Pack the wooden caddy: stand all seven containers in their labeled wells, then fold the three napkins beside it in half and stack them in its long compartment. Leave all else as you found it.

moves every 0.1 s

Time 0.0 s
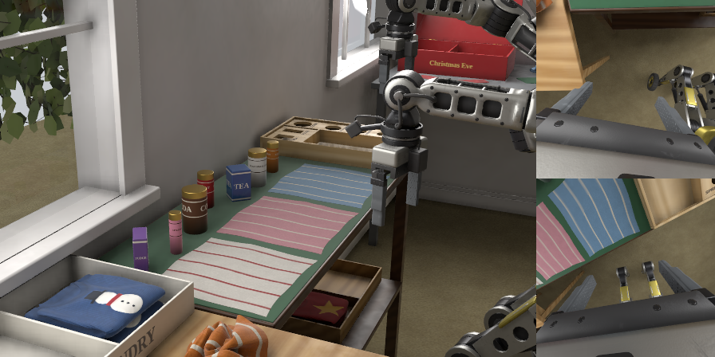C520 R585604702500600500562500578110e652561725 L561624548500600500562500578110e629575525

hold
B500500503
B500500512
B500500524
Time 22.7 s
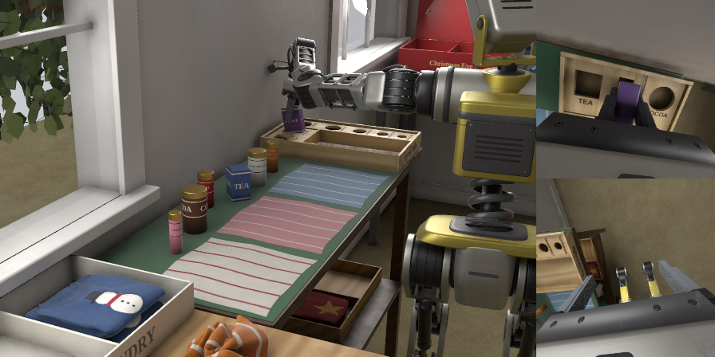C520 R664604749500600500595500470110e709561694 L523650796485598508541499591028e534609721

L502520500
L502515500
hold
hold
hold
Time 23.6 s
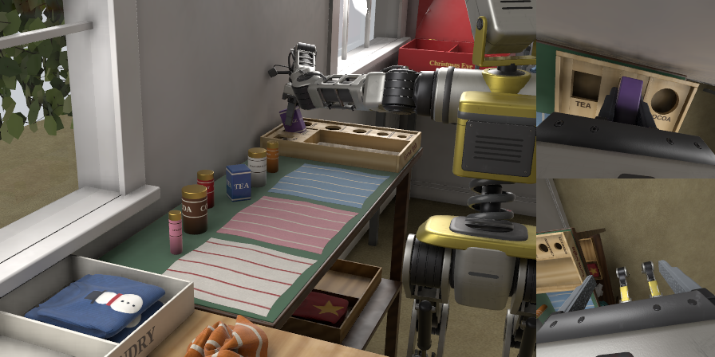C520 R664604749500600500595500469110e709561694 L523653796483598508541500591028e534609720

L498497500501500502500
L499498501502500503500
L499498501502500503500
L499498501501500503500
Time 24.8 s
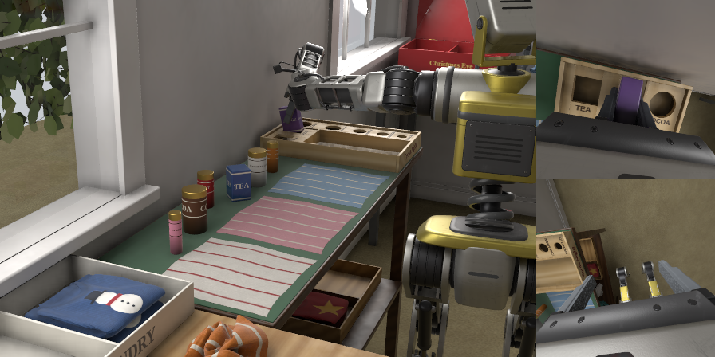C520 R664604749500600500595500469110e709561694 L522651796471595513541500591028e531610718

L500499500501500503500
L500498500501500502500
L499499500501500502500
L499499500501500503500
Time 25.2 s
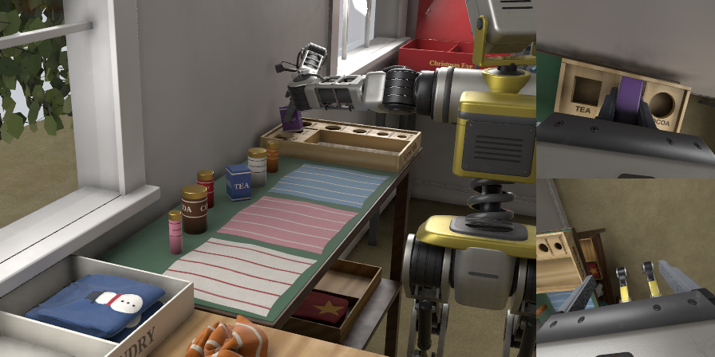C520 R664604749500600500595500469110e709561694 L522650797468593515541500591028e531610718

hold
hold
hold
L500500500501500501500
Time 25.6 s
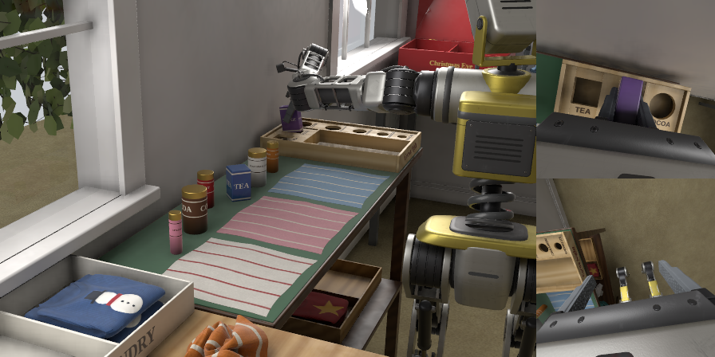C520 R664604749500600500595500469110e709561694 L522650797466593515541500591028e530610717

hold
L501501500501500502500
L501501501501500502500
L501501501501500502500
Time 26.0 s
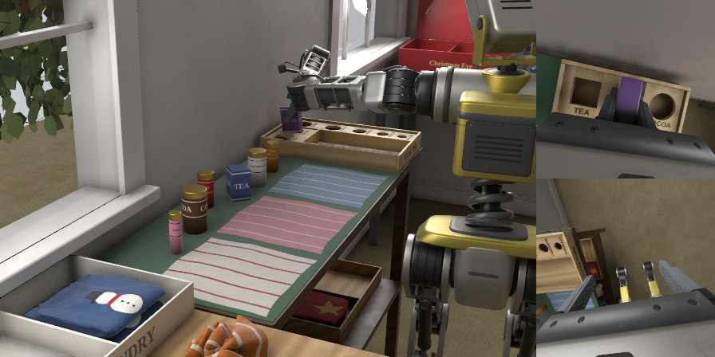C520 R664604749500600500595500469110e709561694 L522651797463591517541500591028e530610717

L501500500501500502500
L501500500501500502500
L500501500501500502500
L500501500501500502500
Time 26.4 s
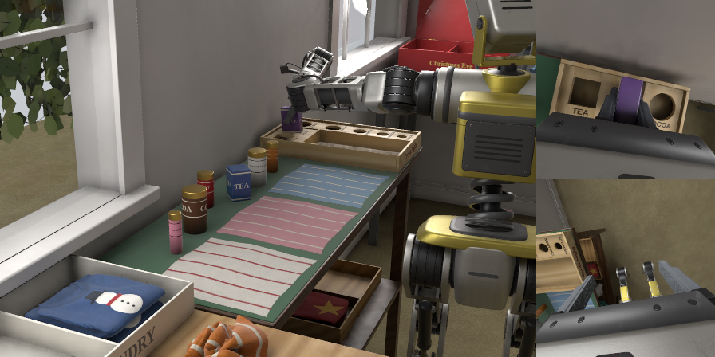C520 R664604749500600500595500469110e709561694 L522651797460590518541500591028e530611717

L500501499501500502500
L501501499501500502500
L501501500501500502500
L501501500501500502500
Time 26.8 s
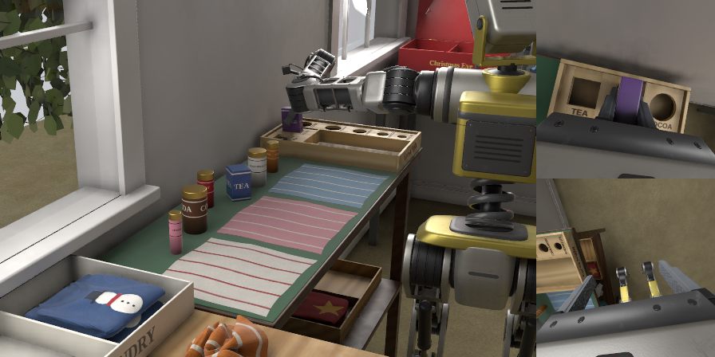C520 R664604749500600500595500469110e709561694 L522652797457588520541500591028e529611716

L501502500501500502500
L500504500501500502500
L500506500
L500508499500500501500
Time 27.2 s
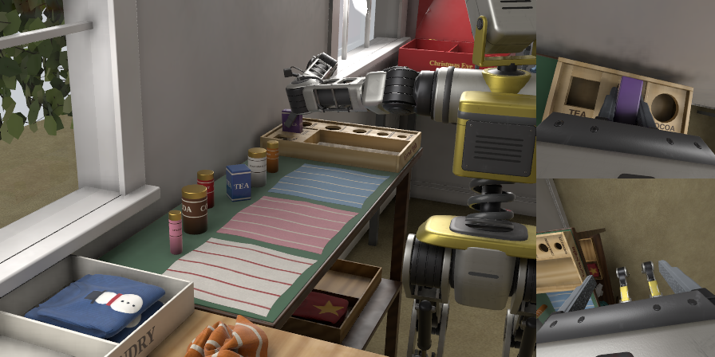C520 R664604749500600500595500469110e709561694 L522654797455587521541500591028e529612716

L501508500
hold
L500501500
hold
hold
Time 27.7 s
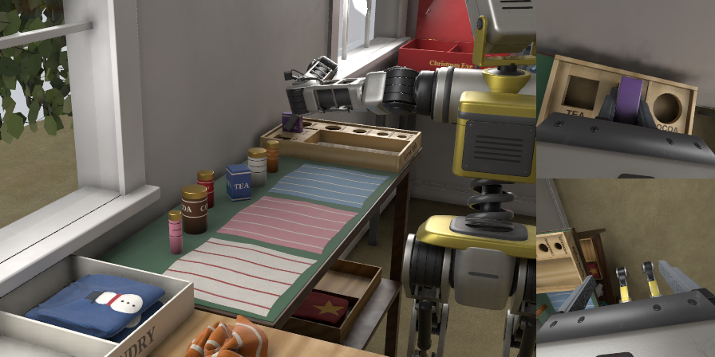C520 R664604749500600500595500469110e709561694 L523656797455587521541500591028e529612715

L500500500500500500514
hold
hold
hold
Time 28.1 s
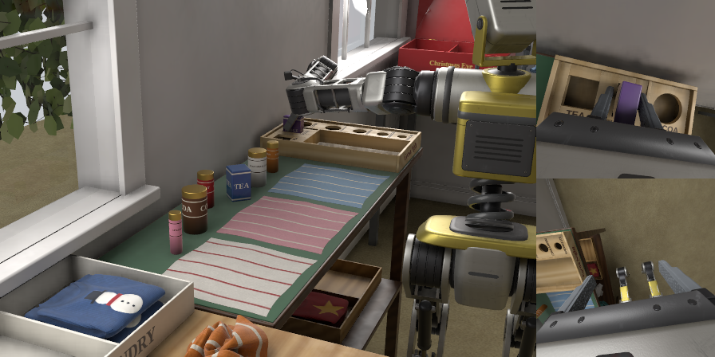C520 R664604749500600500595500469110e709561694 L523656797455587521541500591042e529612715

hold
hold
L501499500
L502492499
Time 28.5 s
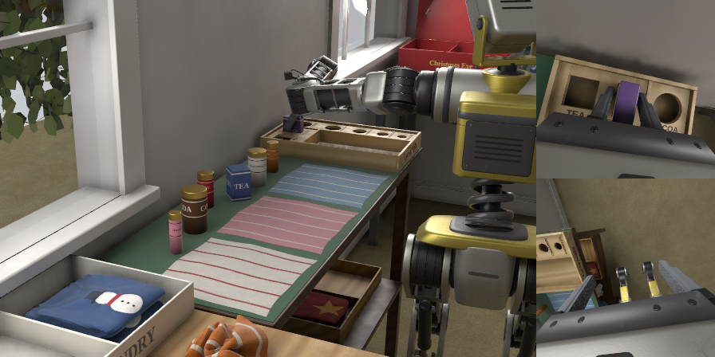C520 R664604749500600500595500469110e709561694 L523656796455587520541500591042e529612716

L504483498
L505477497
L506475497500500500503
L506474497
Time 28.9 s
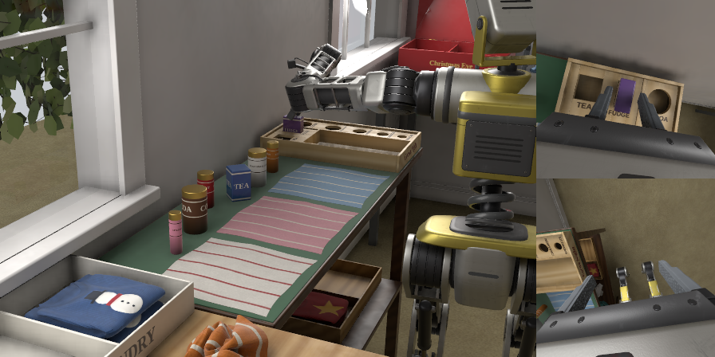C520 R664604749500600500595500469110e709561694 L526644795455587521541500591045e529609716

L505474497
L505478498
L504484498
L502491499
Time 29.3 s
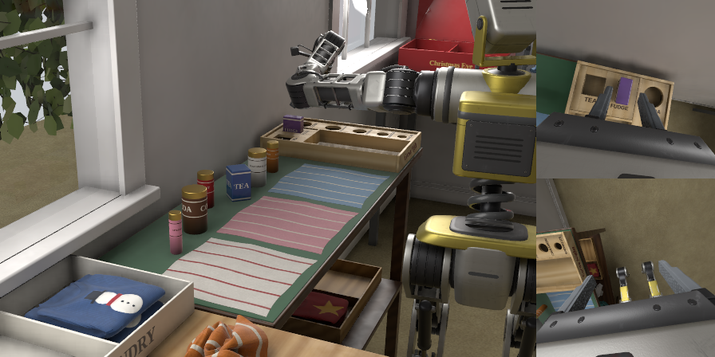C520 R664604749500600500595500469110e709561694 L527637794455587521541500591045e529608717

hold
hold
hold
L500497492500501499500
L499494482499503497504
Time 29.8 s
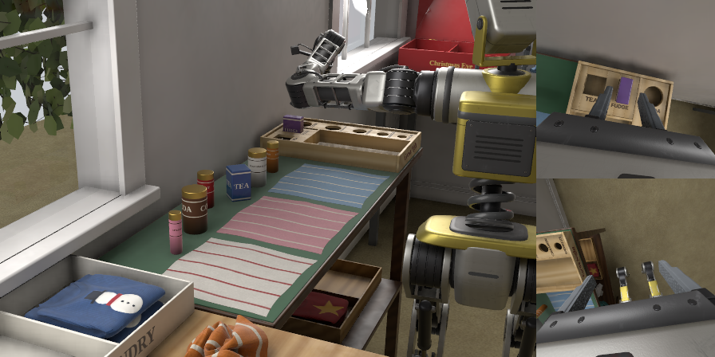C520 R664604749500600500595500469110e709561694 L527636793456587521542500591045e528607716

L497491470497504495500e478487476
L496490461496505493505e474484468
L493491454495506492500e472481459
L490494451495506492500
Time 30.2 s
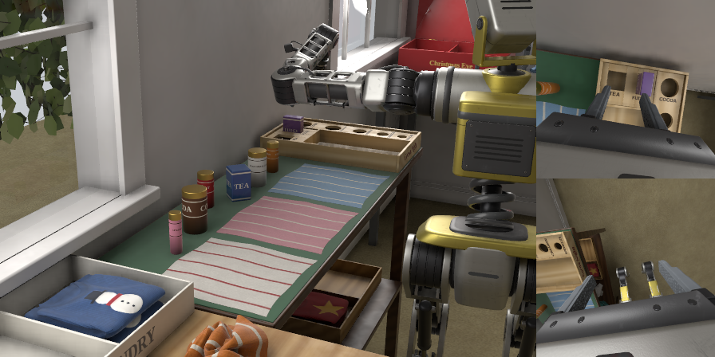C520 R664604749500600500595500469110e709561694 L525632777465592519549500587052e518601702

L487498450496506493500
L486502449496507493503
L485503449495507494500e489467443
L484503449495507494500
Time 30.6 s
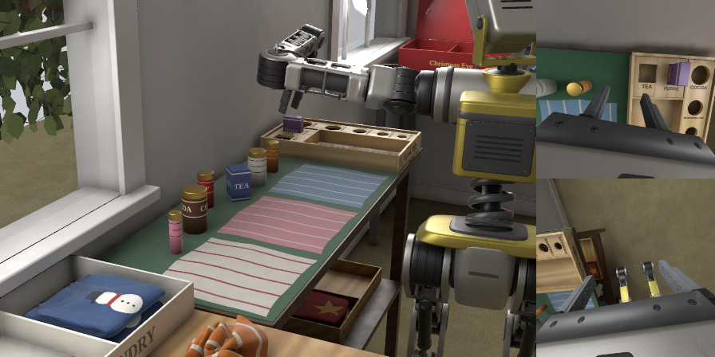C520 R664604749500600500595500469110e709561694 L519632755476596517557500582055e510586678

L484504450496506494500
L485505452496506495503
L487513461496505496500
L488520472497504496500
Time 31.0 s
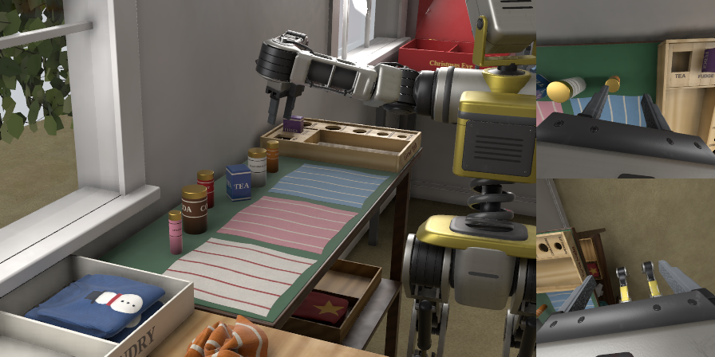C520 R664604749500600500595500469110e709561694 L513636735484598513565500576058e511578657

L491521486498502498500
L496517496
L499510500
hold
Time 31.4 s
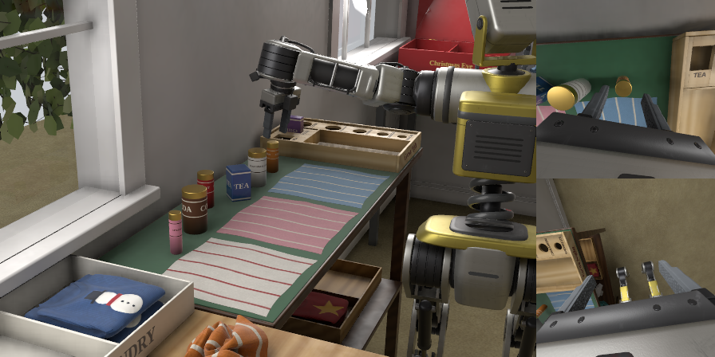C520 R664604749500600500595500469110e709561694 L510643732486598512566500575058e511577654

hold
hold
L499506500500500500497
L498512500500500499495
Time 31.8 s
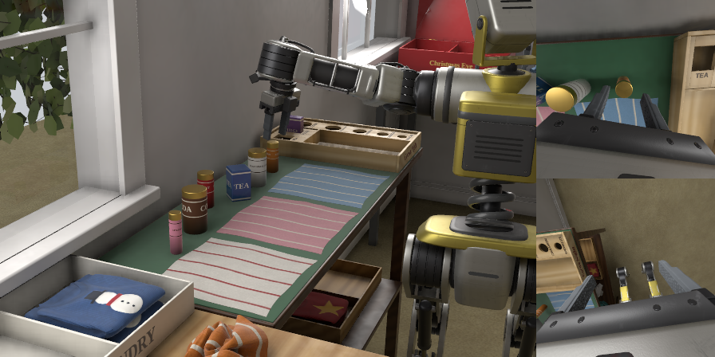C520 R664604749500600500595500469110e709561694 L510645731487598512566500575053e511577654

L497515500
L497516500499500500497
L497515501
L498514501
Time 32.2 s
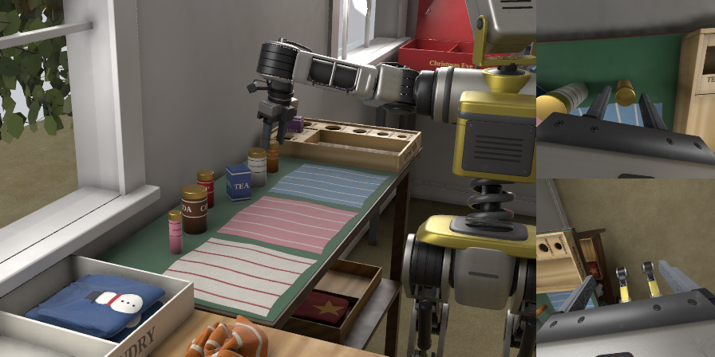C520 R664604749500600500595500469110e709561694 L509652732487599511566500575050e511578656

L498512501
L499510501
L499506500
L500502500500500500497
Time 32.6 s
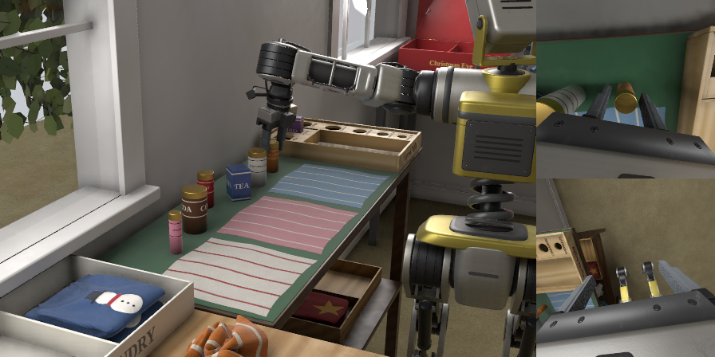C520 R664604749500600500595500469110e709561694 L508655732487599511566500575050e510579657

hold
L500500500500500500495
L500500500500500500495
L500500500500500500495
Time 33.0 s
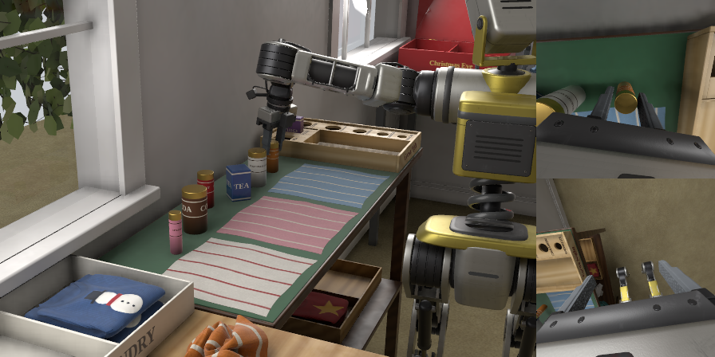C520 R664604749500600500595500469110e709561694 L508655732487599511566500575040e510579657

L500499500500500500495
L500499500500500500495e499504498
L500500500500500500495
L500501500500500500495
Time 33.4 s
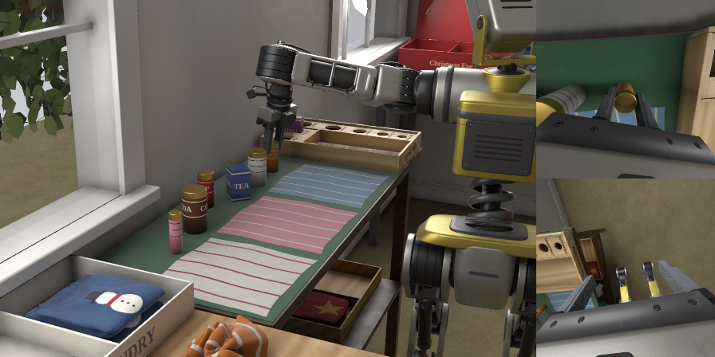C520 R664604749500600500595500470110e709561694 L508655732487599511566500575032e510580657

L500501500500500500495
hold
L500501500500500500495
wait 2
L500492500
L500481500
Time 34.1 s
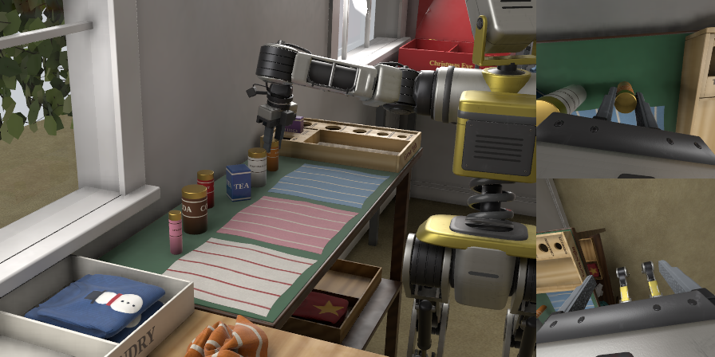C520 R664604749500600500595500469110e709561694 L508652732487599511566500575032e510580657

L500470501
L503464502500501500500
L511464508501502500500
L521468514500504500500
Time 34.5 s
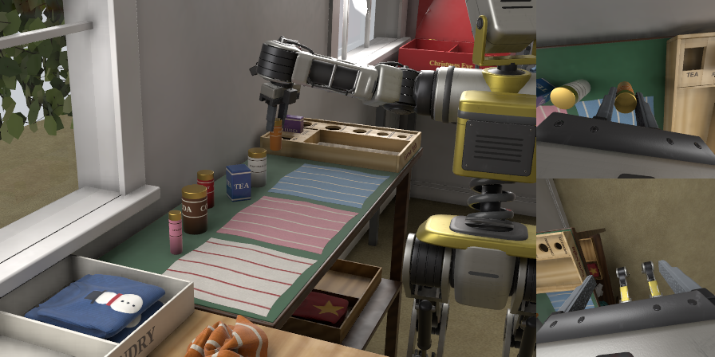C520 R664604749500600500595500469110e709561694 L512637734487598512568500574032e511578655

L532480522500506500500
L540491527500507500500
L543497529500508500500
L544499530500508499500
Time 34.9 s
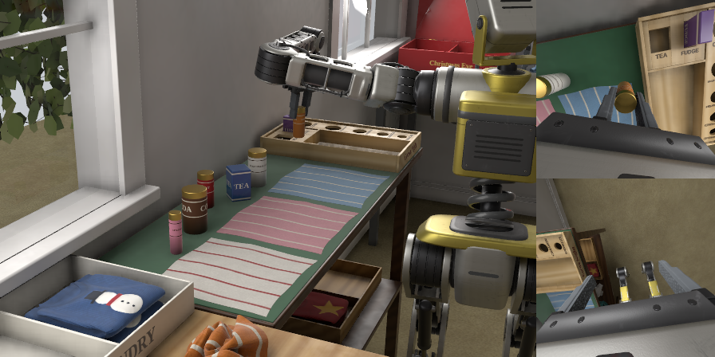C520 R664604749500600500595500469110e709561694 L529633746488598513575500566032e509582669

L545500530500508499500
L544499530500508500500
L544499530501507500500
L544500530501507500500
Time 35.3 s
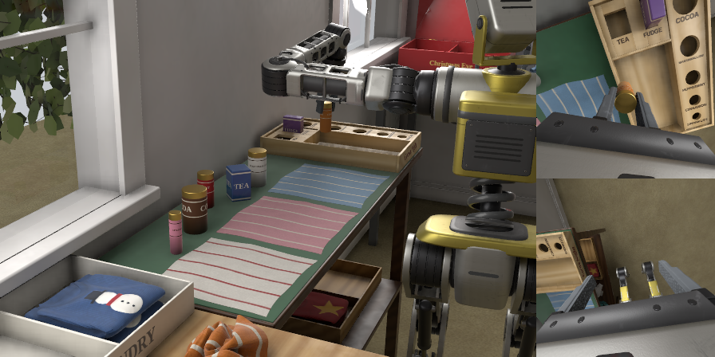C520 R664604749500600500595500469110e709561694 L549633759490599514582500557032e512594691

L544499530500508500500
L545499530500508500500e530526549
L545499530500508500500e532516544
L544499530501508500500e533507539
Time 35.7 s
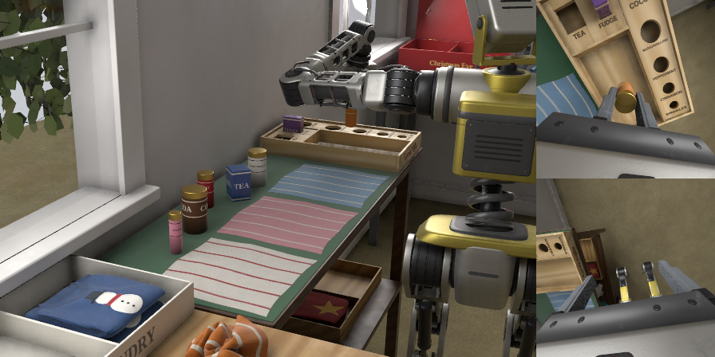C520 R664604749500600500595500469110e709561694 L568632772492599515589500546032e525605712

L544499530501508500500e533498535
L544500530501508500500e534494532
L543502529501508500500
L540506526500507500500
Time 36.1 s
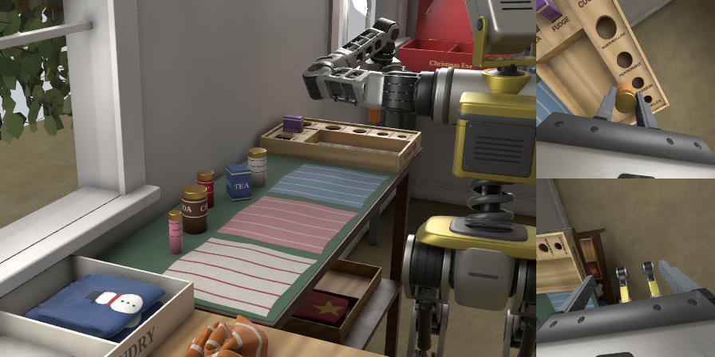C520 R664604749500600500595500469110e709562694 L587633785494598516593500536032e541604727

L528515519500505499500
L516522511501503499500
L506523504
L502518501
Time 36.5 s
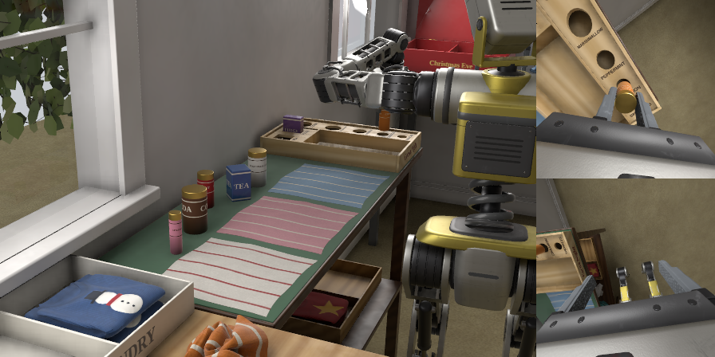C520 R664604749500600500595500470110e709562694 L593642789495598517595500532032e548607731

L500509500
hold
L500500500
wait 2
L499500500
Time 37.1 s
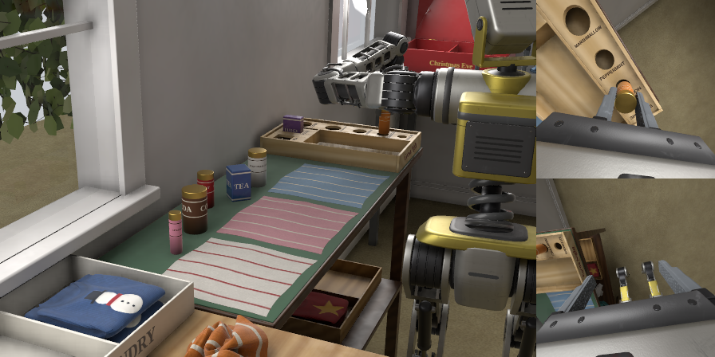C520 R664604749500600500595500469110e709562694 L593643789495598517595499532032e547608730

L498501500
L498502500500500501500
L498502500
L499503500
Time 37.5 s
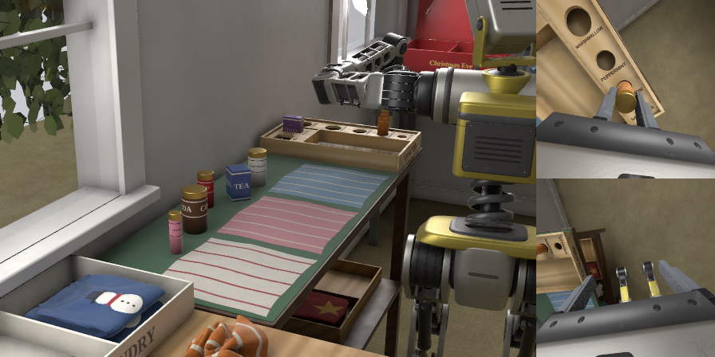C520 R664604749500600500595500469110e709562694 L593644789494598517595500532032e547609730

L500503500
L500503500
L500503500
hold
